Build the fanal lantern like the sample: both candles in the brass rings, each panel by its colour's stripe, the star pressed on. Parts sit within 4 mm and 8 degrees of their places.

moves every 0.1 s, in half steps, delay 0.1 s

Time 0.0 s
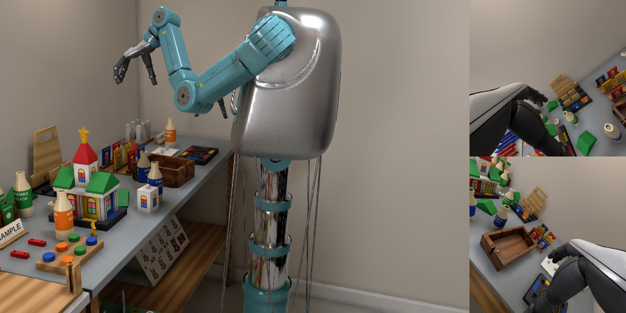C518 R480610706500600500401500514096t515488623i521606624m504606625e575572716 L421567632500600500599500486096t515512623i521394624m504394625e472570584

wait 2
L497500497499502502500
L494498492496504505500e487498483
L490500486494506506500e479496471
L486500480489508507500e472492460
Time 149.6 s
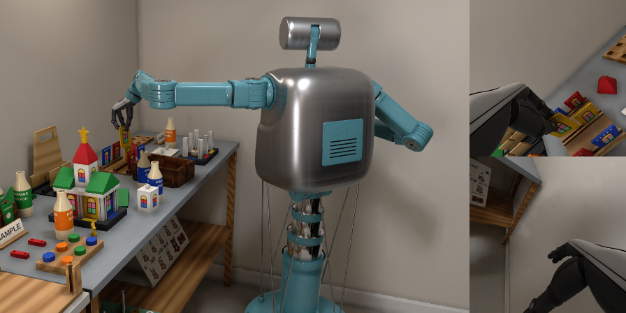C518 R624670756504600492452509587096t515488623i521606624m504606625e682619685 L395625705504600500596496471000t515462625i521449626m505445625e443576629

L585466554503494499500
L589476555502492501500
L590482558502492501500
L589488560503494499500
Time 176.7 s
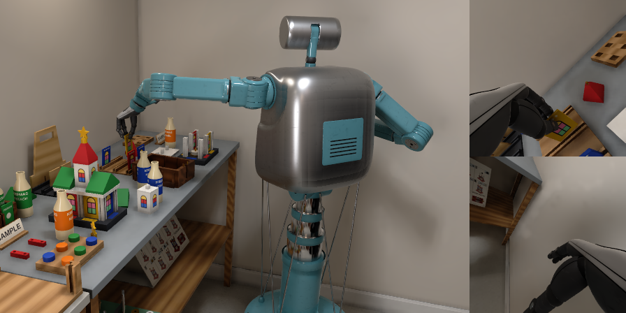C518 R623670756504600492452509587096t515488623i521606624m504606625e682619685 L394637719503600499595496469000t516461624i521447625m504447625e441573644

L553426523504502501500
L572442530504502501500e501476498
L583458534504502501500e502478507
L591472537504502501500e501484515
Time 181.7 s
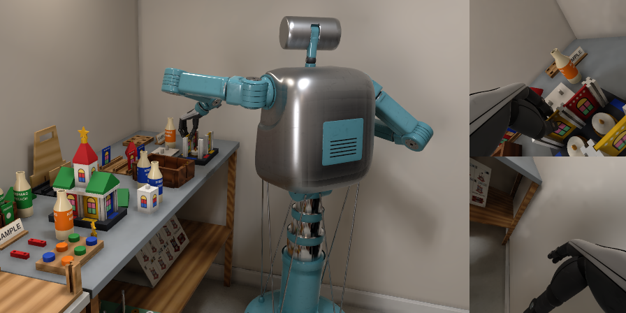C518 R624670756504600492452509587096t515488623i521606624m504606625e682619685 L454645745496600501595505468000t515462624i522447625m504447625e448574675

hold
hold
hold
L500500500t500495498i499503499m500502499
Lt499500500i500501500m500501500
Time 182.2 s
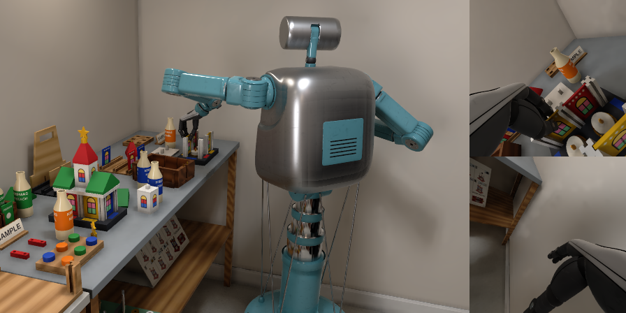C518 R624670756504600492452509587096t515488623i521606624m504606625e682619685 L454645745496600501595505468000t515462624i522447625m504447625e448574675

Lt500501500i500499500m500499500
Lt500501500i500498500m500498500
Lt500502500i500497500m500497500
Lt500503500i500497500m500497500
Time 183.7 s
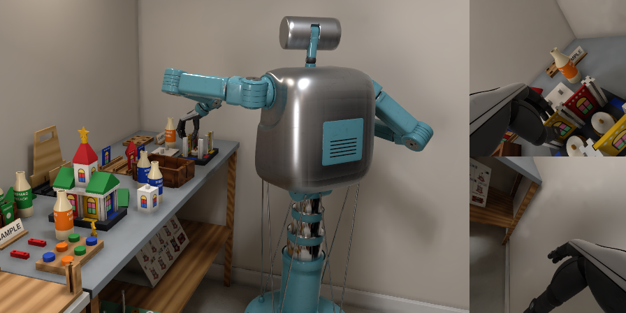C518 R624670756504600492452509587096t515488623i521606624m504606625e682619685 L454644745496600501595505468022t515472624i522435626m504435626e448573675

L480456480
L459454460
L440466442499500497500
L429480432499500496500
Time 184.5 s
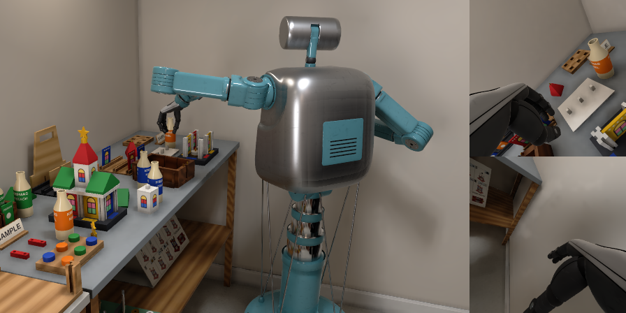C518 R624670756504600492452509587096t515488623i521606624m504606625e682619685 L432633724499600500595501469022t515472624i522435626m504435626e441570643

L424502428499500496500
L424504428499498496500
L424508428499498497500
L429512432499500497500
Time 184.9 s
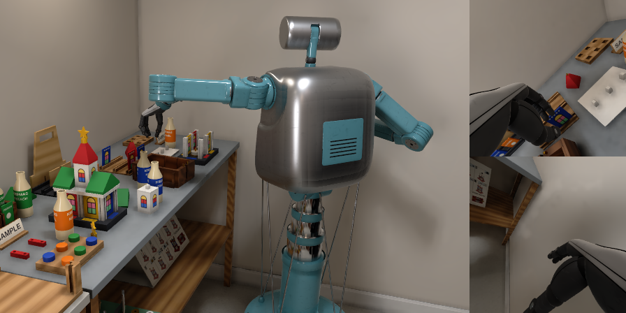C518 R624670756504600492452509587096t515488623i521606624m504606625e682619685 L416634709502600500595498469022t515472624i522435626m504435626e443574627

L438516442
L452518455
L467520467
L480520480
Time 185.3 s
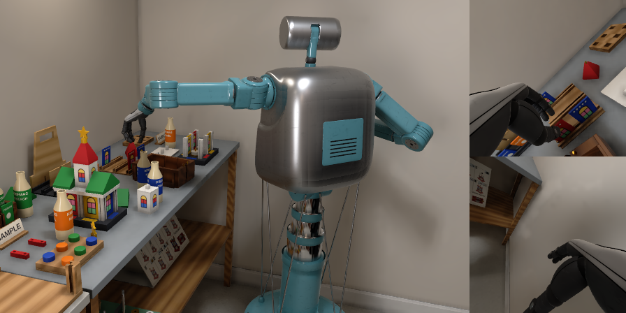C518 R624670756504600492452509587096t515488623i521606624m504606625e682619685 L404638697504600499595496469022t515472624i522435626m504435626e445576619

L489518490
L495514496
hold
hold
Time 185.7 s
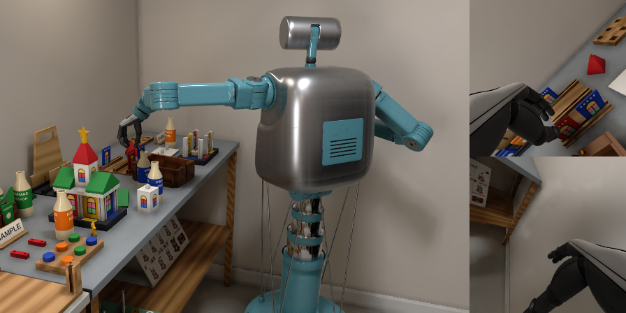C518 R624670756504600492452509587096t515488623i521606624m504606625e682619685 L401641695503600499595497469022t515472624i522435626m504435626e445576619

hold
L500512500
L500524500499498497500
L500532500
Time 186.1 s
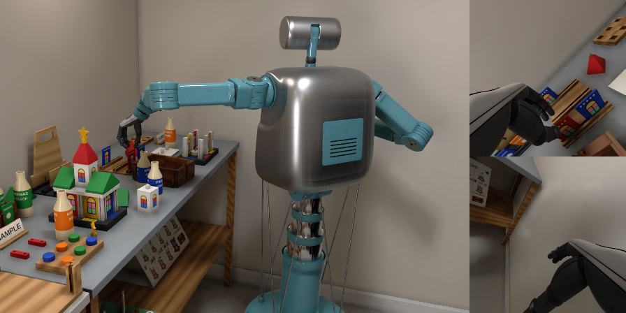C518 R624670756504600492452509587096t515488623i521606624m504606625e682619685 L401642695503600499595497469022t515472624i522435626m504435626e445576619

L500534500
L500530500
L500520500
L500510500
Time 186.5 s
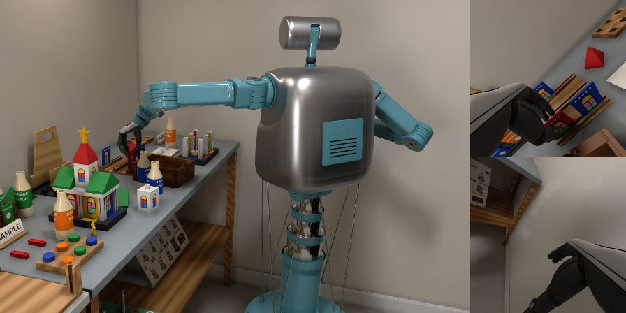C518 R624670756504600492452509587096t515488623i521606624m504606625e682619685 L401649695504600498595495470022t515472624i522435626m504435626e445577622

hold
hold
hold
Lt500494500i499506500m500506500
hold
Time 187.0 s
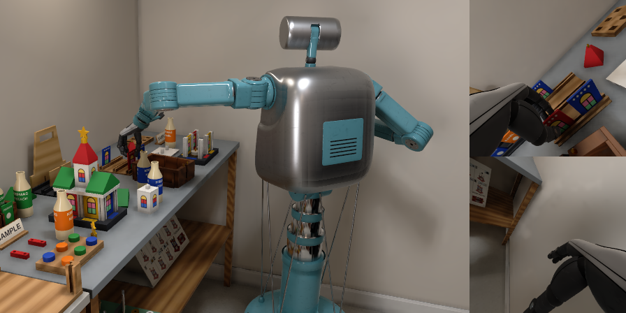C518 R624670756504600492452509587096t515488623i521606624m504606625e682619685 L401650695504600499595495470022t515472624i522435626m504435626e444577622

Li500506500m500506500
Lt500495500i500506500m500506500
Lt500496500i500506500m500506500
Lt500496500i500506500m500506500
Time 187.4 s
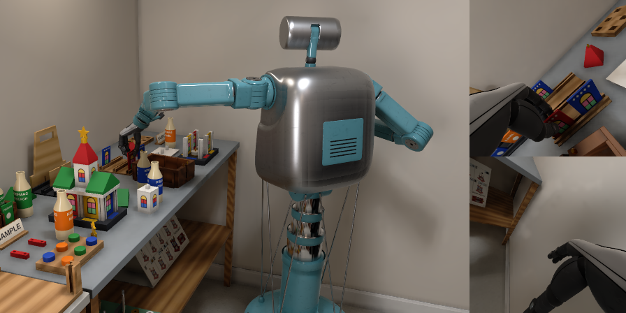C518 R624670756504600492452509587096t515488623i521606624m504606625e682619685 L401650695504600499595495470005t515464624i521444626m504444626e445577622

Lt500495500i500506499m500506499
Lt500499499i500502499m500501499
Lt501495498i500503498m500501498
Lt501491497i499505498m500502499
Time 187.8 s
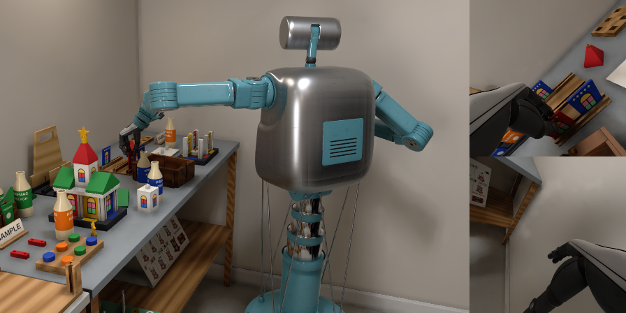C518 R624670756504600492452509587096t515488623i521606624m504606625e682619685 L401650695504600499595495470002t515463625i521447626m504447626e444577622

Lt501489496i499507497m500503498
Li499507498
L500496500m500504498
L500492500
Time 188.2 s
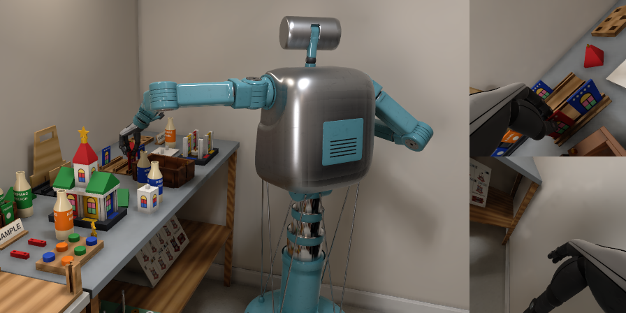C518 R624670756504600492452509587096t515488623i521606624m504606625e682619685 L401650695504600499595495470000t515462624i521447625m504447625e444577622

L500484500
L499474502t501490497
L497470501
L497474501
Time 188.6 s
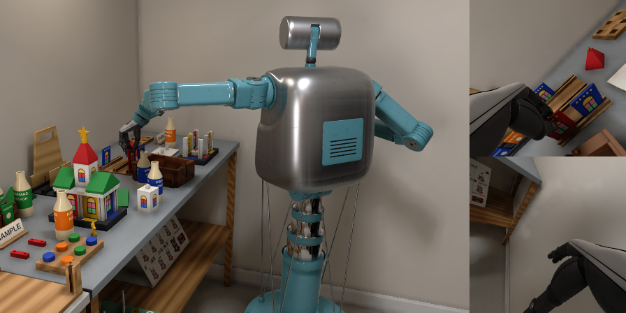C518 R624670756504600492452509587096t515488623i521606624m504606625e682619685 L401646695504600499595495470000t515462624i521447626m504447625e445577621

L500484500
hold
L500498500
hold
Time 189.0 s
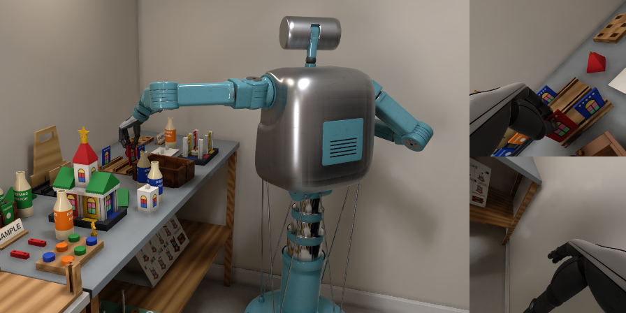C518 R624670756504600492452509587096t515488623i521606624m504606625e682619685 L401643695504600499595495470000t515462624i521447626m504447625e445576620

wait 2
L500488500
L500472500
L503448503
L507426509
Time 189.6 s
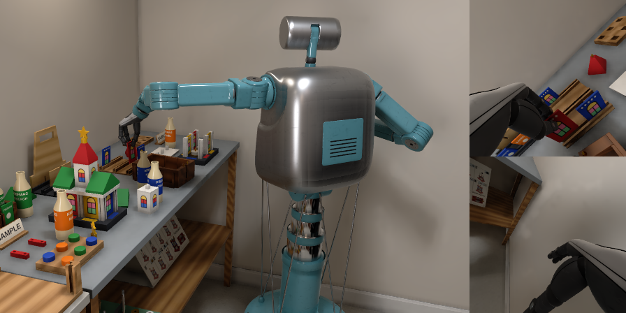C518 R624670756504600492452509587096t515488623i521606624m504606625e682619685 L401639695504600499595496470000t515462624i521447626m504447625e445576620

L519412519499500502500
L530410530499500504500
Re500502500 L545422546499500504500e490474533
L557442561499500504500e487468548
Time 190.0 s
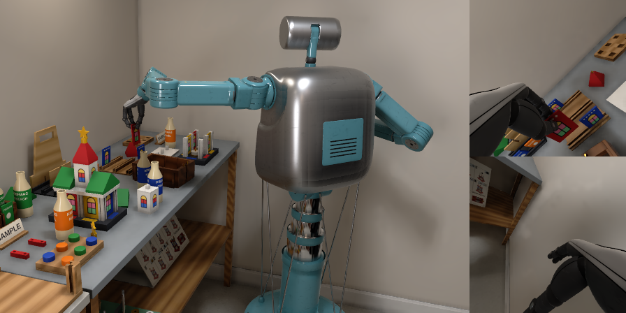C518 R624670756504600492452509587096t515488623i521606624m504606625e682619685 L408619702502600499595497470000t515462624i521447626m504447625e444572623

L566466570499500504500e488468562
L576488574499500504500
L581498571499500504500
L584500568499500504500
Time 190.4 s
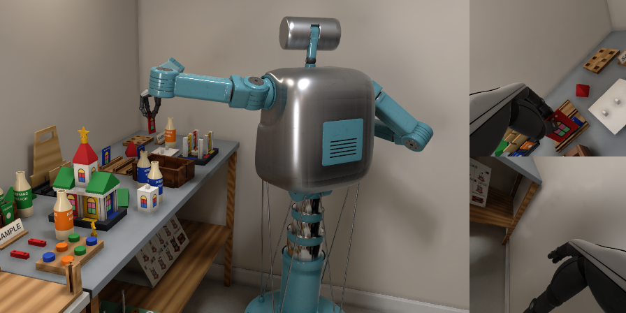C518 R624670756504600492452509587096t515488623i521606624m504606625e682619685 L421614715499600498595500470000t515462624i521447626m504447625e442568633

L588502563499500504500e501476581
L590502558501500504500e506476583
L592500552501500504500e511478582
L596500547499500504500e516482586
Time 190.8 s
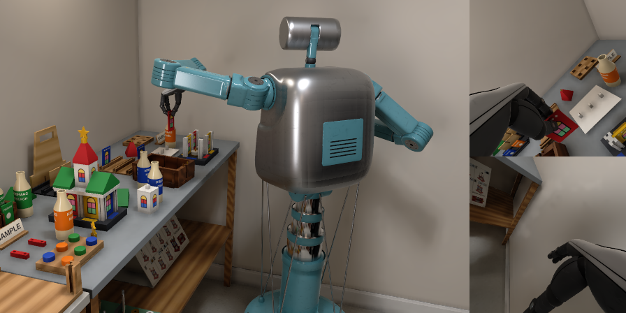C518 R624670756504600492452509587096t515488623i521606624m504606625e682620685 L440615728496600497595503470000t515462624i521447626m504447625e442563650

L599502544499500504500e521484588
L598506541e528488589
L589510536499500502500e530490581
L576518531
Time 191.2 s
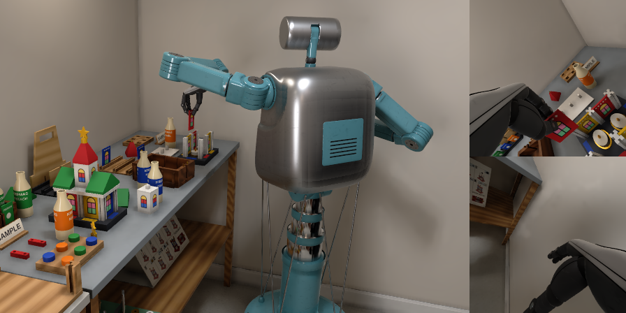C518 R624670756504600492452509587096t515488623i521606624m504606625e682619685 L460615737493600497595506470000t515462624i521447626m504447625e447559668

L556524522t500490497i500507497m500503499
L535526515
L518524509
L508518503
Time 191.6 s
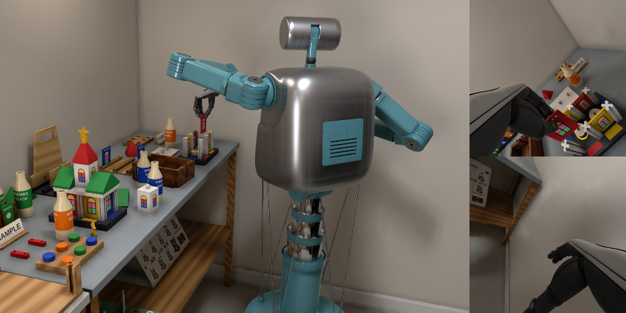C518 R624670756504600492452509587096t515488623i521606624m504606625e682619685 L471621741492600496595506470000t515462624i521448625m504446626e452561681

hold
L500502500
hold
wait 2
L500502500499498502500
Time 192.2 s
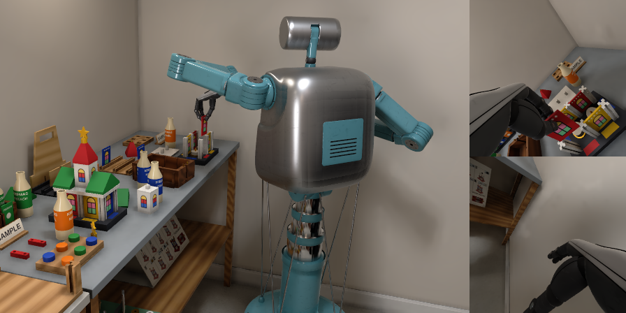C518 R624670756504600492452509587096t515488623i521606624m504606625e682619685 L471622742493600496595506470000t515462624i521448625m504446626e452561681

L498504499497494503500
L498504499495492502500e510494514
L498504499495494502500
Le506490506
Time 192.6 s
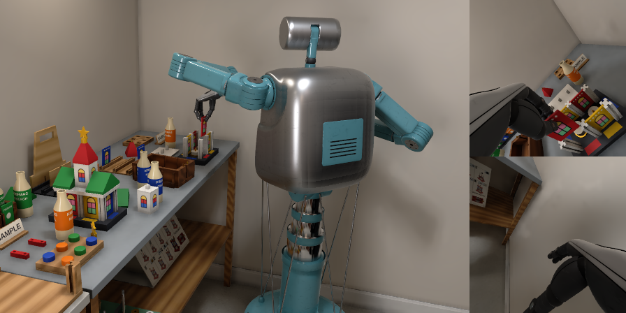C518 R624670756504600492452509587096t515488623i521606624m504606625e682620685 L471623741491599493596507474000t515462624i521448625m504446626e454561684

L500502500499498502500
L500500500
hold
hold
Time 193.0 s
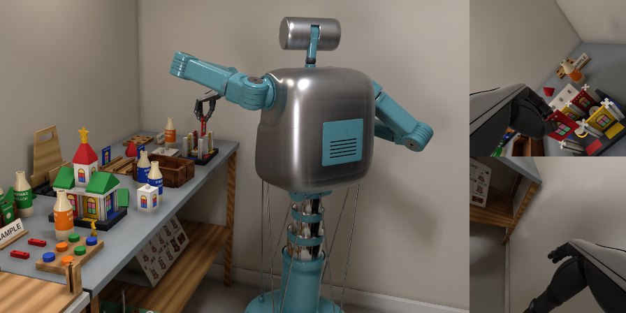C518 R624670756504600492452509587096t515488623i521606624m504606625e682620685 L471623741490599493596508475000t515462624i521448625m504446626e454560684

hold
L502500501
L501504503
L499506502
L500508500
L500508500
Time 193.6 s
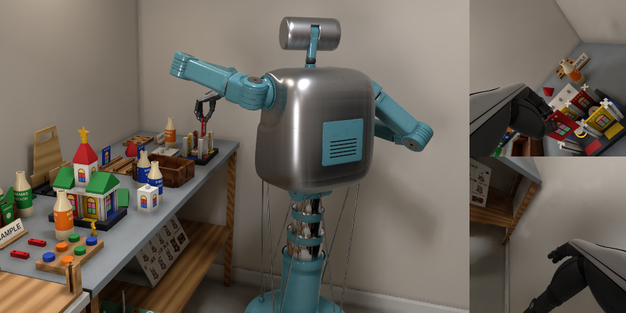C518 R624670756504600492452509587096t515488623i521606624m504606625e682620685 L471624742490599493596508475000t515462624i521448625m504446626e455560684

L501506503
L502504505
L502504501505500498500
L500506494510500497500
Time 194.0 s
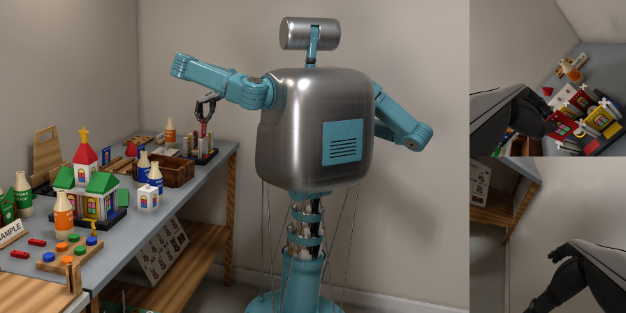C518 R624670756504600492452509587096t515488623i521606624m504606625e682620685 L472625742491599494597508475000t515462624i521448625m504446626e454561685

L497506490510500497500
L496508488510500497500
L496506492507500498500
hold
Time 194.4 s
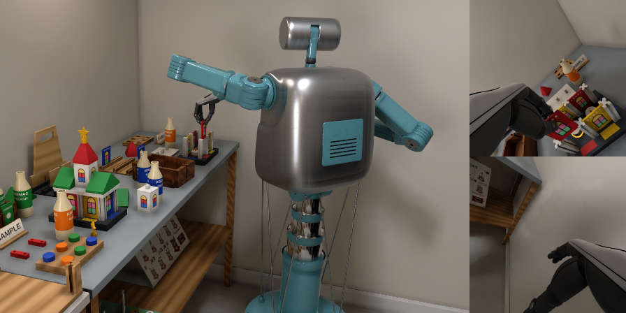C518 R624670756504600492452509587096t515488623i521606624m504606625e682620685 L471627740493600500597507476000t515462624i521448625m504446626e452562682

hold
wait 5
L498508499
L498518499
L500530500
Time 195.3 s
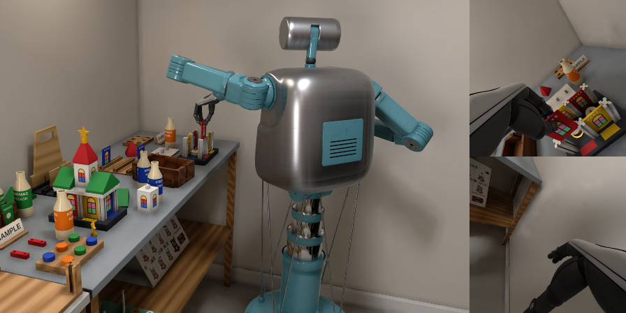C518 R624670756504600492452509587096t515488623i521606624m504606625e682620685 L471627740493600501597507475000t515462624i521448625m504446626e452563681

L500538500501498498500
L500542500e502516507
L500544500
L500542500
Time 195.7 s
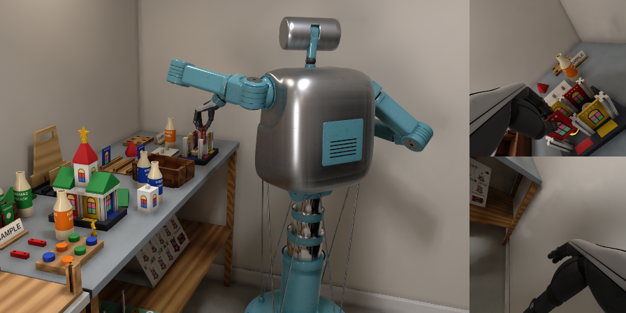C518 R624670756504600492452509587096t515488623i521606624m504606625e682619685 L471635740493600501597507476000t515462624i521448625m504446626e452567682

L500542500
L500534500500498500500
L500524500
L500516500
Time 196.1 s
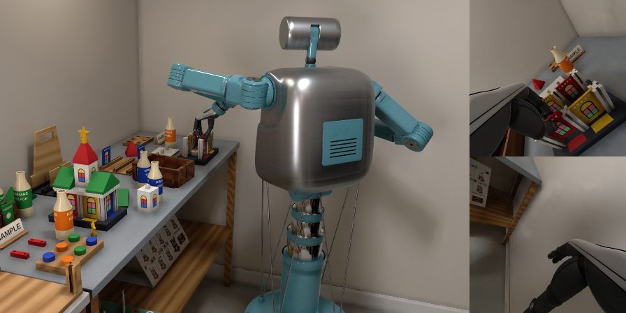C518 R624670756504600492452509587096t515488623i521606624m504606625e682619685 L471644740493600501597507477000t515462624i521448625m504446626e453572684

L500512500
L500506500
L500502500
hold
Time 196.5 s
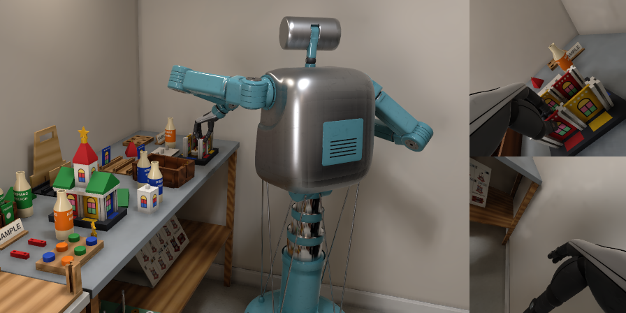C518 R624670756504600492452509587096t515488623i521606624m504606625e682619685 L471646740493600501597507477000t515462624i521448625m504446626e453573684

hold
Lt501495499i499504499m500502499
Lt499500500i500501500m500501500
Lt500501500i500499500m500499500
Lt500501500i500498500m500498500
